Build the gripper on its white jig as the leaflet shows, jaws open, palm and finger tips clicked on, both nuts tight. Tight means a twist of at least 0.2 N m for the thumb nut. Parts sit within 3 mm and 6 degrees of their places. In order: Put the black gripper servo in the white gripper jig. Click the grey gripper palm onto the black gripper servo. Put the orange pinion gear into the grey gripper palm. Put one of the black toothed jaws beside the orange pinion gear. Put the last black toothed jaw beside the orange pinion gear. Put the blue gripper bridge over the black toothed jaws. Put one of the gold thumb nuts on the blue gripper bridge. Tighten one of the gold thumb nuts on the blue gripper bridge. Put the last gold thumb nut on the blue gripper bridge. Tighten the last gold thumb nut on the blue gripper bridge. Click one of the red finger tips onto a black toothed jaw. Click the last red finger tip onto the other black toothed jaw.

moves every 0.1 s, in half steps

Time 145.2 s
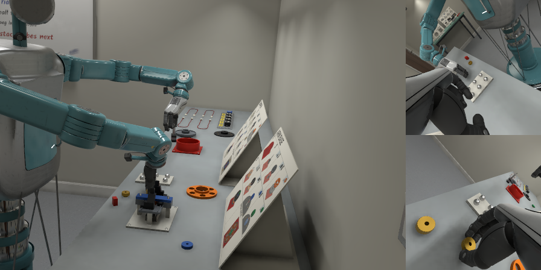C514 R463629567500600500490500599022t515527625i524563625m506565626e429559488 L472597644500600500527500596020t517478606i517428607m506457574e413544677

Rt500505499i500497500m500497499
Rt501515495i499492497m500493496
Rt502525491i498487496m499488495
R500484500t502521492i498489496m499490496e504484495
R500458500t502522492i498488496m499489496e508468490
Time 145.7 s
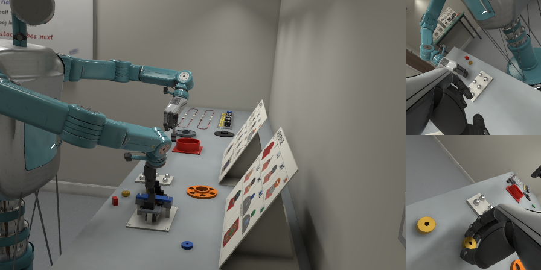C514 R463628567499600500490500599017t515530624i524562625m506563625e430558488 L472597644500600500527500596020t517478606i517428607m506457574e413544677

R503424497t502521493e509452482
R506396489502498501500e508440473
R513386471502496501500e504436465
R521390448500494500500
R532410422500492500500
